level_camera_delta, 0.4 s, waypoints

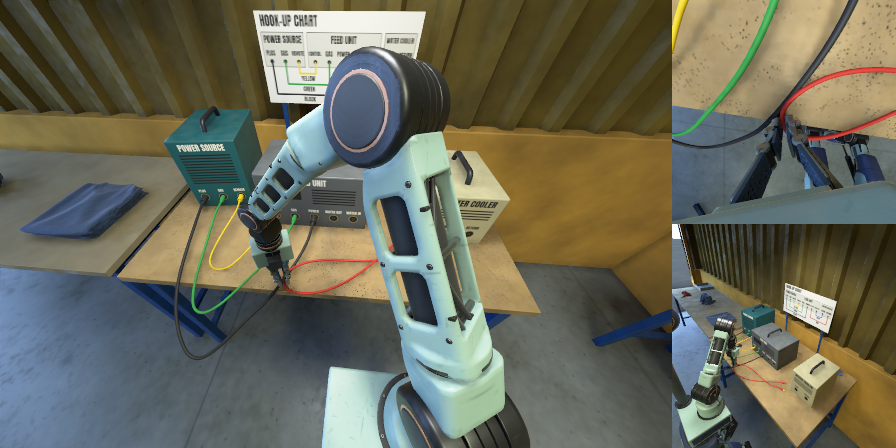R -162 611 350, 1 100 -1, 94 -1 34, 8. Base. Camera 662, 0 72 69, 100 0 0

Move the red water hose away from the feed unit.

R495506499500500501492 B500500500
